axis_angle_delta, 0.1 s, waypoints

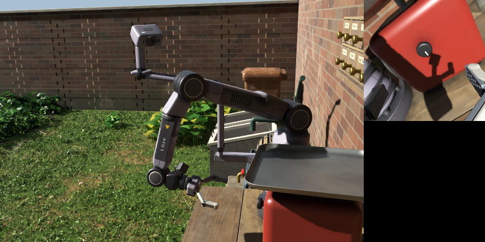R 228 -193 167, 10 98 -17, 93 -16 -34, 92. Camera 1250 -80 655, -94 -21 -26, -21 98 -3

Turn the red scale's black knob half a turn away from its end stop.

done
